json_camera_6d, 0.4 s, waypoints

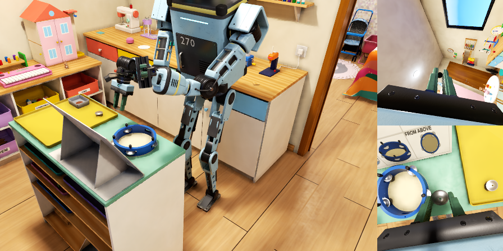R -340 -92 1430, -24 93 28, -78 -35 52, 39. L -148 -184 966, 15 8 -99, 12 99 10, 11. Base. Camera 1608, 3 -84 -54
{"right": {"position": [-0.340, -0.092, 1.430], "rotation": [-0.579, 0.093, -0.810, -0.780, -0.351, 0.518], "gripper": 0.039}, "left": {"position": [-0.148, -0.184, 0.966], "rotation": [-0.981, 0.134, -0.139, 0.121, 0.988, 0.100], "gripper": 0.011}, "base": [0.000, 0.000, 0.000]}

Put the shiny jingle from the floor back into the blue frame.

{"right": {"position": [-0.340, -0.092, 1.430], "rotation": [-0.579, 0.092, -0.810, -0.780, -0.351, 0.517], "gripper": 0.036}, "left": {"position": [-0.106, -0.113, 1.040], "rotation": [-0.988, -0.149, 0.036, -0.128, 0.933, 0.336], "gripper": 0.000}, "base": [0.000, 0.000, 0.000]}
